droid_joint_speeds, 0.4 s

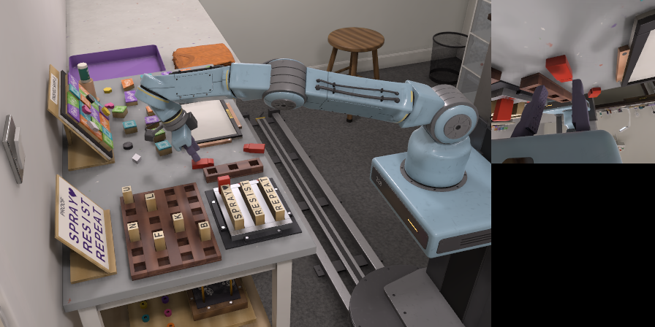R joints 6 71 -40 42 -15 123 113, 649 -208 32, -43 6 -90, -15 -99 0, 37. Torso joints 505. Base. Camera 779 939 794, -18 -79 -58, -97 25 -3

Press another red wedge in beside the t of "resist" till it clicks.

[-0.01, 0.07, 0.00, 0.05, 0.12, -0.16, 0.09, 0.49, 0.000, 0.000, 0.000, 0.000]
